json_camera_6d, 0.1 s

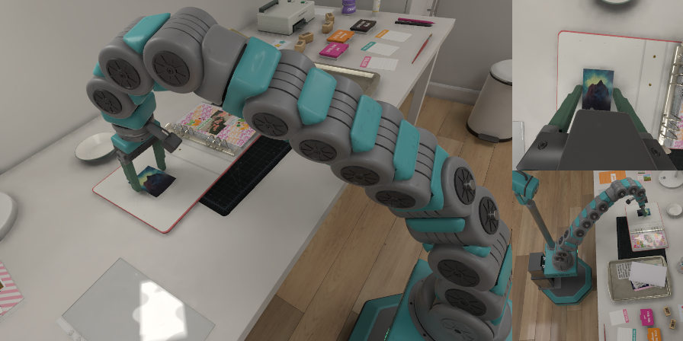R -227 10 647, -11 60 79, 55 -62 55, 60. Camera 1210, -11 -71 -70
{"arm": {"position": [-0.227, 0.010, 0.647], "rotation": [-0.826, -0.497, 0.267, 0.554, -0.624, 0.551], "gripper": 0.060}}

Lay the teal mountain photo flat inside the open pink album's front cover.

{"arm": {"position": [-0.227, 0.013, 0.650], "rotation": [-0.826, -0.497, 0.266, 0.553, -0.625, 0.551], "gripper": 0.059}}
